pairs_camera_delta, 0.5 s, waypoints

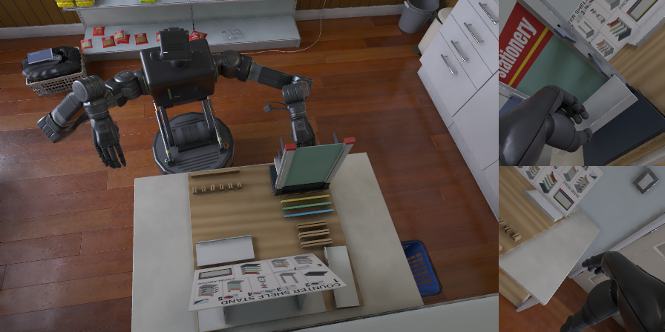R -443 -56 1088, -4 48 87, 32 84 -45, 96, tips 15 -12 123, 21 106 124, 4 106 125, -13 107 122, -28 104 102. L 191 -51 1210, 16 69 70, -13 -69 71, 15, tips 15 -32 124, 21 -62 126, 4 -62 125, -12 -62 122, -28 -64 109. Base. Camera 1981, 4 -48 -88

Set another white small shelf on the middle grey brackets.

R: position x=+0 y=-1 z=+0 | L: position x=-22 y=-54 z=+3 rotation rx=+0.4 ry=-0.8 rz=+2.2 grip=+1 thumb thumb_x=+0 thumb_y=+1 thumb_z=+0 index index_x=+0 index_y=-1 index_z=-1 middle middle_x=+0 middle_y=+1 middle_z=+0 ring ring_x=+0 ring_y=-1 ring_z=+0 little little_x=+1 little_y=-1 little_z=+0 | base forward=+0 left=+0 turn_left=+0.0
